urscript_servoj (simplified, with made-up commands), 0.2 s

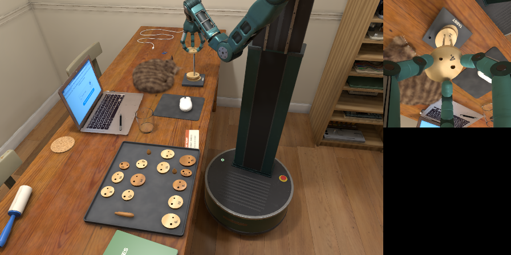R joints 113 28 99 -26 -95 -147, -147 -419 208, 0 0 -100, 91 42 -1, 46, tips 0 -32 152, 27 16 152, -28 16 152. Torso joints 707. Base. Camera 1057 119 827, -68 -31 -67, -40 91 -2
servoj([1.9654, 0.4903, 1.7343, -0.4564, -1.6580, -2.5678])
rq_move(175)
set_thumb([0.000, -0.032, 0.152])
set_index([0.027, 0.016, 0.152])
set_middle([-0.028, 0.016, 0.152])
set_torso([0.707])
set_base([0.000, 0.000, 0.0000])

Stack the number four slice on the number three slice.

servoj([1.9618, 0.4838, 1.7284, -0.4629, -1.6512, -2.5536])
rq_move(200)
set_thumb([0.000, -0.025, 0.150])
set_index([0.017, 0.010, 0.149])
set_middle([-0.017, 0.010, 0.148])
set_base([0.000, 0.000, 0.0002])
